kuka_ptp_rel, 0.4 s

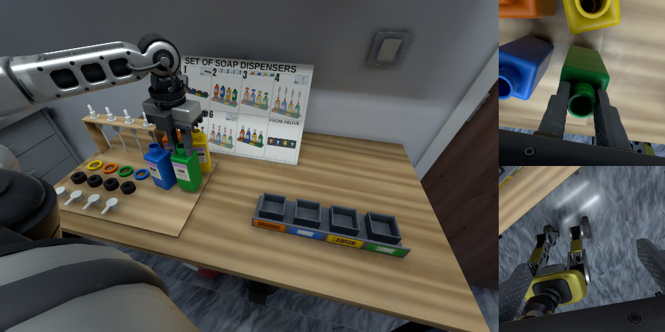R joints 149 47 -101 101 136 -113 59, 310 -211 444, 0 0 -100, 0 -100 0, 110. L joints 66 90 -63 112 -89 93 -140, 343 431 149, -1 0 -100, 31 -95 0, 25. Torso joints 480. Base. Head 37 42. Camera 107 50 470, 59 45 -67, 60 -80 0

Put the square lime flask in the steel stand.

L: PTP_REL {A1 3.42, A2 -12.13, A3 3.62, A4 2.14, A5 -0.52, A6 8.37, A7 13.91}
L: GRIP(13.6)
